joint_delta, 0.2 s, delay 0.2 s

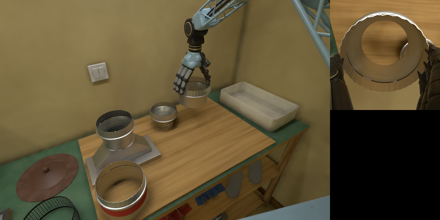R joints 13 54 23 72 -22 58 -93, 886 5 255, 0 0 -100, -29 96 0, 152, tips 0 -99 172, 30 91 178, 0 95 176, -30 90 178. Torso joints 688. Camera 43 321 709, 81 -15 -57, -21 -98 -4

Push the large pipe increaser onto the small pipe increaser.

R461430513558517517556500t500531511i500484506m500481507r500487505
